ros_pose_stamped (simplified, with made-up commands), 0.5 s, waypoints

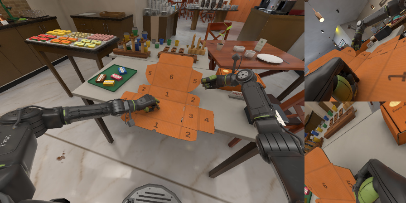R 680 -204 898, 9 94 -32, 80 -26 -54, 0, tips 21 44 80, 17 52 126, 6 43 74, -10 40 66, -23 39 59. L 520 23 810, 33 -53 -78, -42 66 -62, 0, tips 21 -44 80, 16 -52 126, 6 -44 74, -10 -41 66, -22 -38 60. Base. Head 6 45. Camera 103 9 1283, 70 7 -71, 10 -99 0
right_pose: {position: {x: 0.6799, y: -0.2041, z: 0.8983}, orientation: {x: -0.736, y: -0.343, z: -0.296, w: 0.504}}
right_gripper: {position: 0.0000}
right_thumb: {thumb_x: 0.0208, thumb_y: 0.0438, thumb_z: 0.0805}
right_index: {index_x: 0.0170, index_y: 0.0515, index_z: 0.1257}
right_middle: {middle_x: 0.0061, middle_y: 0.0434, middle_z: 0.0743}
right_ring: {ring_x: -0.0102, ring_y: 0.0399, ring_z: 0.0663}
right_little: {little_x: -0.0225, little_y: 0.0391, little_z: 0.0594}
left_pose: {position: {x: 0.5204, y: 0.0233, z: 0.8096}, orientation: {x: -0.261, y: 0.907, z: -0.318, w: 0.088}}
left_gripper: {position: 0.0000}
left_thumb: {thumb_x: 0.0209, thumb_y: -0.0444, thumb_z: 0.0804}
left_index: {index_x: 0.0165, index_y: -0.0519, index_z: 0.1258}
left_middle: {middle_x: 0.0060, middle_y: -0.0437, middle_z: 0.0744}
left_ring: {ring_x: -0.0103, ring_y: -0.0406, ring_z: 0.0661}
left_little: {little_x: -0.0221, little_y: -0.0384, little_z: 0.0596}
base: {forward: 0.0000, left: 0.0000, turn_left: 0.000}
head: {pan: 0.103, tilt: 0.786}

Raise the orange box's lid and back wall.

right_pose: {position: {x: 0.6081, y: -0.1872, z: 0.9388}, orientation: {x: -0.676, y: -0.442, z: -0.388, w: 0.445}}
right_thumb: {thumb_x: 0.0209, thumb_y: 0.0443, thumb_z: 0.0798}
right_index: {index_x: 0.0170, index_y: 0.0464, index_z: 0.1236}
right_middle: {middle_x: 0.0060, middle_y: 0.0434, middle_z: 0.0742}
right_ring: {ring_x: -0.0101, ring_y: 0.0399, ring_z: 0.0657}
right_little: {little_x: -0.0225, little_y: 0.0391, little_z: 0.0593}
left_pose: {position: {x: 0.5183, y: 0.0218, z: 0.8000}, orientation: {x: -0.339, y: 0.869, z: -0.335, w: 0.134}}
left_thumb: {thumb_x: 0.0209, thumb_y: -0.0437, thumb_z: 0.0800}
left_index: {index_x: 0.0166, index_y: -0.0506, index_z: 0.1246}
left_middle: {middle_x: 0.0059, middle_y: -0.0440, middle_z: 0.0744}
left_ring: {ring_x: -0.0103, ring_y: -0.0406, ring_z: 0.0660}
left_little: {little_x: -0.0213, little_y: -0.0389, little_z: 0.0599}
base: {forward: -0.0001, left: 0.0000, turn_left: 0.000}
head: {pan: 0.101, tilt: 0.785}
